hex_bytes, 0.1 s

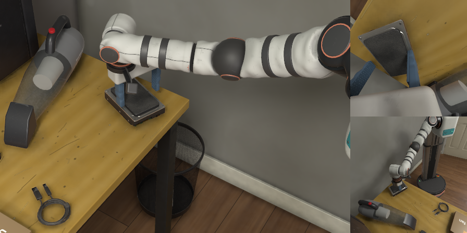R -91 952 1044, 0 100 0, -80 0 -60, 96. Camera 992, 3 69 72, 100 -4 0

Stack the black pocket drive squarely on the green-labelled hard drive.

8018127AD800800800000
